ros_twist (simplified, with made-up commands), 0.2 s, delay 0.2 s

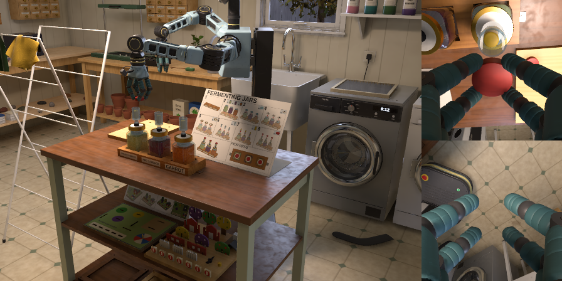R 475 -251 231, 0 0 -100, 39 -92 0, 22, tips 19 -19 131, 19 19 131, -19 19 131, -19 -19 131. L 435 529 256, 0 1 -100, 82 -57 0, 16, tips 19 16 129, 19 -16 130, -19 -17 130, -19 18 130. Base. Camera 25 2218 678, 6 -94 -34, -100 -7 1

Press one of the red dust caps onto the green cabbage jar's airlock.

right_twist: {linear: {x: 0.000, y: 0.000, z: 0.000}, angular: {x: 0.00, y: 0.00, z: 0.00}}
right_gripper: {position: 0.022}
right_thumb: {thumb_x: 0.000, thumb_y: 0.000, thumb_z: 0.000}
right_index: {index_x: 0.000, index_y: 0.000, index_z: 0.000}
right_middle: {middle_x: 0.000, middle_y: 0.000, middle_z: 0.000}
right_ring: {ring_x: 0.000, ring_y: 0.000, ring_z: 0.000}
left_twist: {linear: {x: 0.023, y: 0.036, z: -0.041}, angular: {x: 0.25, y: -0.28, z: 0.00}}
left_gripper: {position: 0.001}
left_thumb: {thumb_x: 0.000, thumb_y: 0.000, thumb_z: 0.000}
left_index: {index_x: 0.000, index_y: 0.000, index_z: 0.000}
left_middle: {middle_x: 0.000, middle_y: 0.000, middle_z: 0.000}
left_ring: {ring_x: 0.000, ring_y: 0.000, ring_z: 0.000}
cmd_vel: {linear: {x: 0.000, y: 0.000}, angular: {z: 0.00}}
